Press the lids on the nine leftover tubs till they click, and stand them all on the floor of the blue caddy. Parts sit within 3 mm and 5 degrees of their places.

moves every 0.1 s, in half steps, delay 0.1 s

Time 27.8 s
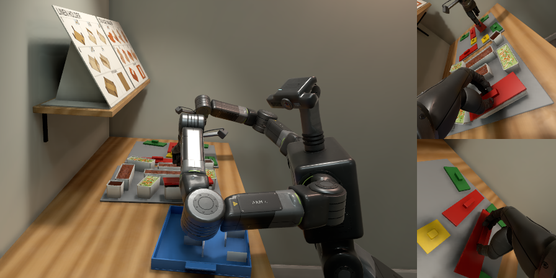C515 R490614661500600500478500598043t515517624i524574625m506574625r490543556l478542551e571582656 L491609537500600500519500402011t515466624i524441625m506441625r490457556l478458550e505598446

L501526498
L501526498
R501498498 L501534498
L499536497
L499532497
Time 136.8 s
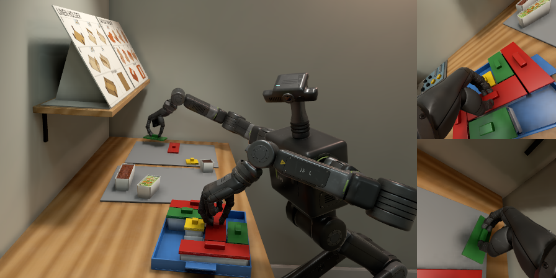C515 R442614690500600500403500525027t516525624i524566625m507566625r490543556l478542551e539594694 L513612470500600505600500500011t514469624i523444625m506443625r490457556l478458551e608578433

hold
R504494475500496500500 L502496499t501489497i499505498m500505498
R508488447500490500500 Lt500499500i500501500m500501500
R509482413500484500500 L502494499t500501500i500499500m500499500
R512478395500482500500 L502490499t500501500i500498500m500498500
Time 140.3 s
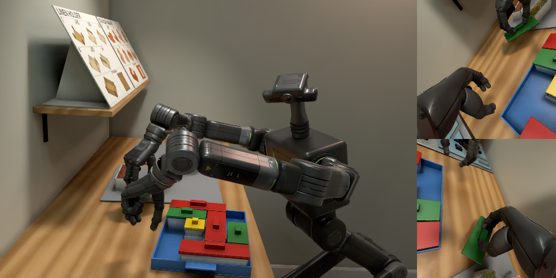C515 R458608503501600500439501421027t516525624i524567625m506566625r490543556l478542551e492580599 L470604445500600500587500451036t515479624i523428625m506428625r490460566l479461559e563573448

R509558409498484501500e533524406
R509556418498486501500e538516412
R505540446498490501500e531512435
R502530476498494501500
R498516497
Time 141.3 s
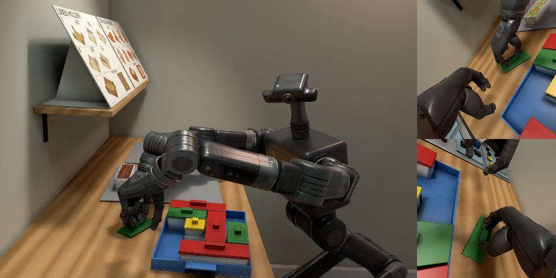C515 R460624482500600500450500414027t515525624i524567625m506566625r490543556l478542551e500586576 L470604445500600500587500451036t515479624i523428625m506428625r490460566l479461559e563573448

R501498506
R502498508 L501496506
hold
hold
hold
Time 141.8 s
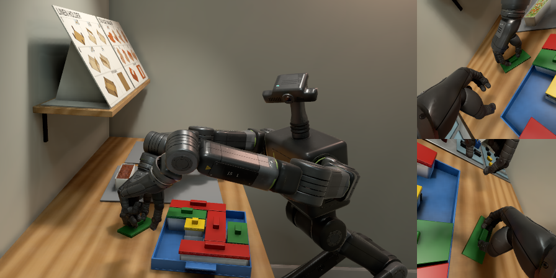C515 R459624483500600500450500414027t515525624i524567625m506567625r490543556l478542551e500586577 L470604445500600500587500451036t515479624i523428625m506428625r490460566l479461559e563573448

R502496503t501516496i498492498m500492497
Rt500506499i499497499m500497499
R502494503t500499500i500501500m500501500
R502490503t500499500m500501500 L502498508
R504470507t500499500i500502500m500502500 L497502523
R506450515500498500500t500498500i500502500m500502500 L492508542
R511436542500494500500t500496500i500506500m500505500r500500501l500500501e486464539 L484518568
R516436574500490500500t500490500i500510500m500510500r500497503l501498503e469466577 L479524587
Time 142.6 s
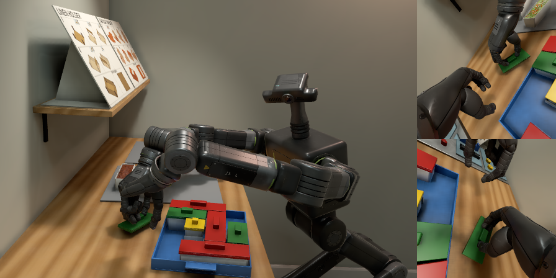C515 R460618484500600500450500413032t515522625i524569625m506569625r490543556l478542551e500584578 L469605449500600500587500451036t515479624i523428625m506428625r490460566l479461559e563574448

R520456600500488500500t500492500i500510500m500510500r500498506l501497504e460482610 L474528597
R524480614500486500500r500500504l500499503e461502619 L472530598500502500500
R526496617500486500500r500500503l500500502e469512623 L475534594
R527500616501484497500r500500502l500500502e479516617 L479536589
R528500618501484497500e488516612 L483530573
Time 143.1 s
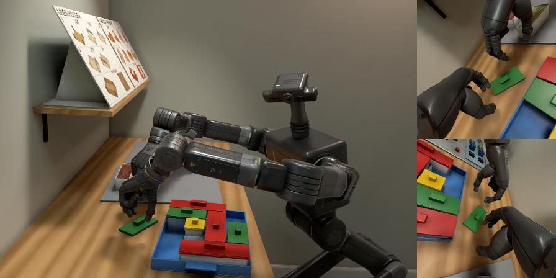C515 R465609508499600499459499409052t515514624i524580625m506580625r490541561l478540555e491580605 L462613472500600500587500450036t515479624i523428625m506428625r490460566l479461559e559575451

R528498618501484497500r500500502l500500502e496518611 L487522552
R528500618502484499500r500500502e504520609 L494510529
R527500616502484499500r500500502l501500502e512520607 L500502512
R526500615502484499500r500500502e519520603
R526500615501484497500e527520600
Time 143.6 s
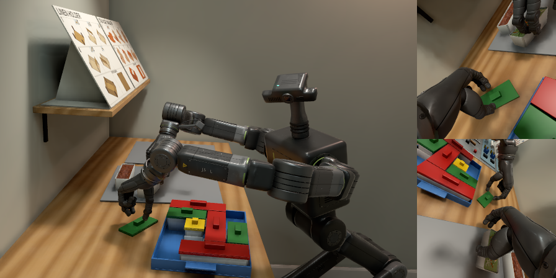C515 R471610537499600500472499404052t515513624i524581625m506580625r490541565l478540558e491584634 L459618483500600500587500450036t515479624i523428625m506428625r490460566l479461559e555575454

R526500617501484497500r500499501l500499501
R526498617502484499500
R527502616502484499500
R527502616502484499500
R526504615502484499500
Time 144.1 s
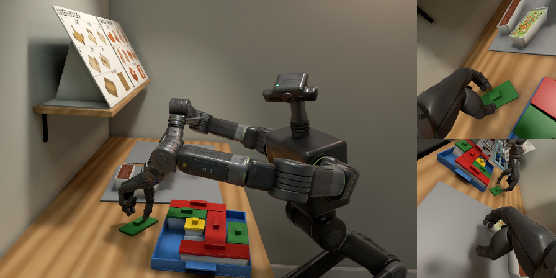C515 R478610567499600500486499401052t515513624i524581625m506580625r490540566l478539559e500589660 L459618483500600500587500450036t515479624i523428625m506428625r490460566l479461559e555575454

R526504615502484499500
R526506615501484497500
R526510615501484497500
R526512615502484499500
R528514614502484499500
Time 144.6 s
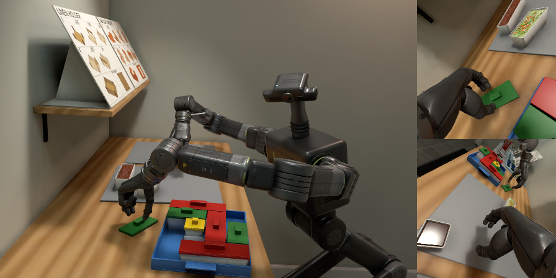C515 R484612596500600500499500400052t515513624i524581625m506580625r490540566l478539560e518593681 L459618483500600500587500450036t515479624i523428625m506428625r490460566l479461559e555575454

R527514612502484499500
R526514610500486500500
R522510592500488500500
R516508567502490499500
R510504536
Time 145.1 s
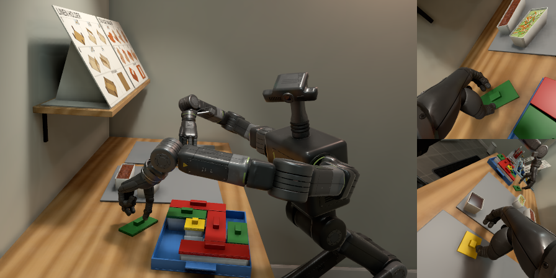C515 R490615624499600499512499401052t515513624i524581625m506580625r490540566l478539560e539593694 L459618484500600500587500450036t515479624i523428625m506428625r490460566l479461559e555576454

hold
hold
R502496499500500500500
hold
hold
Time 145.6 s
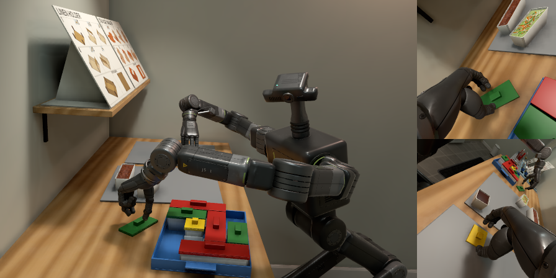C515 R491616628500600500515500401052t515513624i524581625m506580625r490540566l478539560e542593695 L459618483500600500587500450036t515479624i523428625m506428625r490460566l479461559e555576454

hold
R502498496 L502498496
R503498493
L502498496
hold
hold
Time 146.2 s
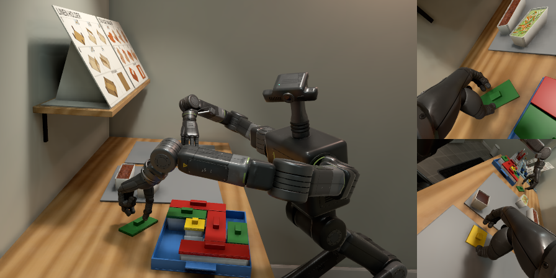C515 R491616628500600500515500401052t515513624i524581625m506580625r490540566l478539560e542593695 L459618483500600500587500450036t515479624i523428625m506428625r490460566l479461559e555576454

R502508496t500502500i500498500m500498500 L505508504500502500500t500498500i500501500m500501500
R502520496t500505500i500495500m500495500 L506520510500504500500t500495500i500505500m500504500
R502526496 L505526509500504500500t500495500
R502522499t500505500i500495500m500495500 L505520504t500495500i500505500m500504500
Rt500504500i500495500m500495500 L503510501t500496500i500505500m500504500
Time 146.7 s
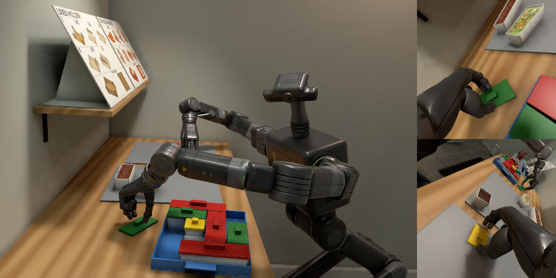C515 R491620627500600500515500401045t515517625i524577625m506576625r490540566l478539560e543593695 L460622485500600500585500448029t515475624i523432625m506431625r490460566l479461559e555577453

Rt500504500i500495500m500495500 Lt500496500i500505500m500504500
Rt500504500i500495500m500495500 Lt500496500i500505500m500504500
R502498499t500504500i500495500m500495500 L503498498t500496500i500505500m500504500
Rt500504500i500494500m500495500 Lt500496500i500505500m500504500
Rt500505500i500494500m500495500 Lt500496500i500505500m500504500
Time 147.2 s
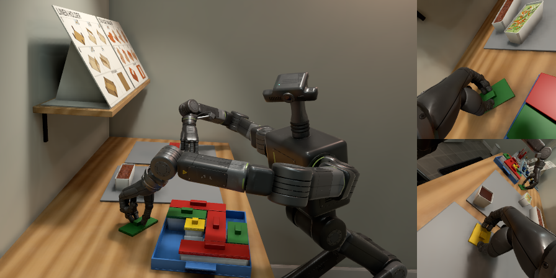C515 R491621628500600500515500401031t515523625i524569625m506569625r490540566l478539560e543593696 L460623485500600500585500448017t515469624i524439625m506437625r490460566l479461559e555578453

Rt499505500i500494500m500495500 Lt500501500i500500499m500504500
Rt499505500i500494500m500495500 Li500500499m500505500
Rt500505500i500494500m500495500 Lt500495498i500504499m500501499
Rt500505500i499494500m500495500 Lt501490498i499505500r500500497l500500498
Rt500505500i499494500m500495500
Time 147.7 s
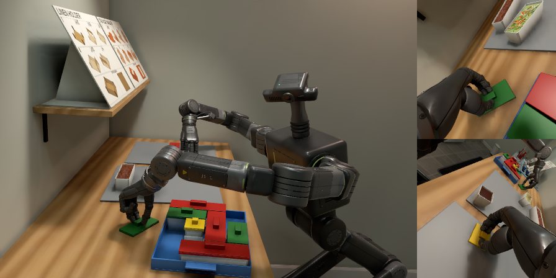C515 R491621628500600500515500401016t515530625i524560626m506561625r490540566l478539560e543593696 L460623485500600500585500448014t515470625i524441625m506441625r490460566l479461559e555578453

Rt500501500i499499500m500495500 L502496503t501492499i499504499r500500497l500500497
Rt501506499i499497499m500498499r500500499 L500484516500498500500m500502499r500500497
Rt501509497i499496498r500500497l501501498 L498466536500494500500t501494498l501499498e493472516
Rm500499498 L497448562500488500500r500499498l500499498e486456527
Rt501509498i500494499m500496499r500500497l501500497 L497438581500484500500e486446536
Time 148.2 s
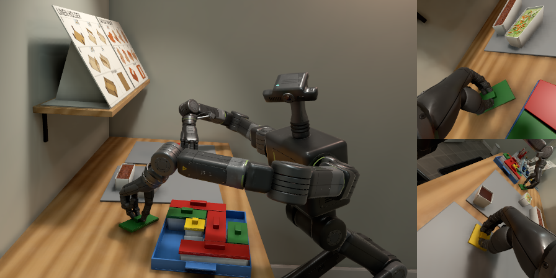C515 R491621627500600500515500401013t515531625i523558626m506558626r490540565l479539559e543593696 L460620488500600500586500450013t515468625i524441626m507439625r490460561l479460556e554576454

Rm500495498r500500497l500500498 L496440595500482500500e481444546
L495446601498480501500r500499498l500500499
Ri499495498m500496498r500501498l500500498 L495460605500480500500
R502496499 L493468606501480502500
R502484499 L494476608501480502500e472458575
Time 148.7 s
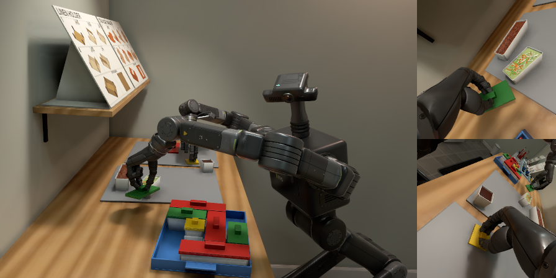C515 R491621628500600500515500401012t515530625i525556626m506558625r490540561l479540556e543593696 L458607512500600500593499464013t515468624i524441626m507440625r490459559l478460554e549562466

R503470498r499501498l500501499 L495480605500480500500e475458583
R503462498 L497486588500482500500
R503460498 L497490565501486502500
R502476496 L500494531
R502488496 L502496511
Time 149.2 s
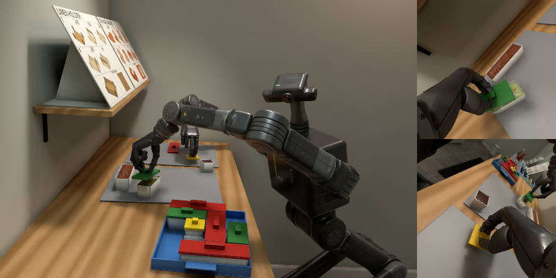C515 R491615628500600500515500401012t515531625i524557626m506558625r490541559l478540554e541593695 L456603537500600500598500479013t515468624i524441626m507440625r490458559l478460554e544554484

L502498499500500500500
hold
hold
L504496500
R502498503 L504496502 B501502500
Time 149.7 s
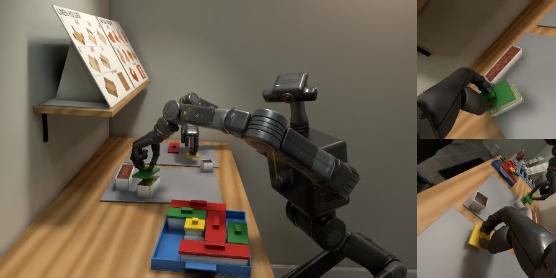C515 R491614627500600500515500401012t515531625i524557626m506558625r490541559l478540554e541593695 L456603538500600500598500480013t515468624i524441626m507440625r490458559l478460554e543554485

R501498509 L502496508 B502504500
R502498515 L502498515 B503507500
R502496520 L502498520 B503510500
R503496524t502510498 L504498526 B504513500
R504496526 L504496526 B505514500
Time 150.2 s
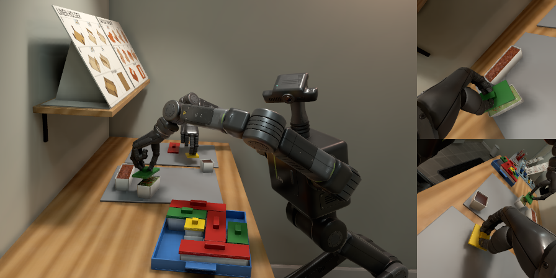C515 R491614628500600500514500401012t515531625i524557626m506558625r490541559l478540554e542593692 L456603538500600500598500480013t515468624i524441626m507440625r490458559l478460554e542554484

R504498526 L504496526 B505513500
R501498530e511506507 L501498530 B505513500
R502498527 L502498527 B504512500
R502496520 L503498521 B504511500
R504498514 L503496512 B503508500
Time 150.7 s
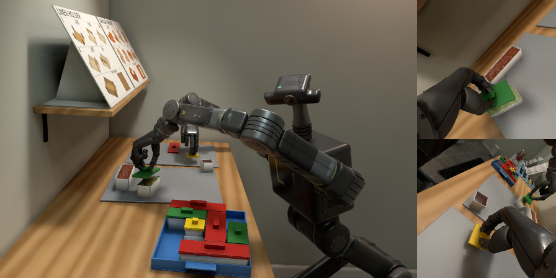C515 R491614628500600500515500401012t515531625i525557626m506558626r490541559l478540554e546593686 L456603538500600500598500480013t515468624i524441626m507440625r490458559l478460554e541554482

R502498508 L502498508 B502505500
hold
R501498502 L504498502
hold
R503496498
